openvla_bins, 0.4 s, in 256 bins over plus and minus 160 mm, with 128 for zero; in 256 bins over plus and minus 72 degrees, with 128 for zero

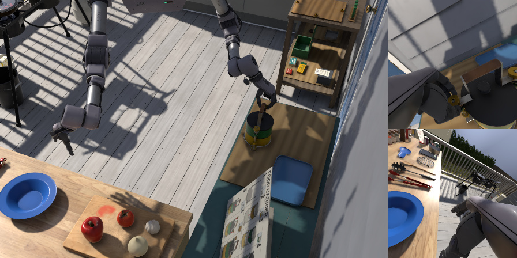R -513 65 1676, -2 79 61, -65 -48 60, 96, tips 15 -12 123, 26 105 124, 5 106 125, -16 106 122, -40 102 103. L 335 -111 2008, -5 81 58, -97 -18 17, 20, tips 15 -30 124, 22 -65 125, 5 -65 124, -12 -41 58, -27 -38 54. Base. Camera 1500, 1 -70 -71

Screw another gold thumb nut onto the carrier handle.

128 128 128 128 128 128 255 128 128 128 128 128 128 128 128 128 128 128 128 128 128 128 128 127 129 128 180 181 15 127 136 131 129 124 129 128 125 129 128 128 127 128 127 126 128 128 128
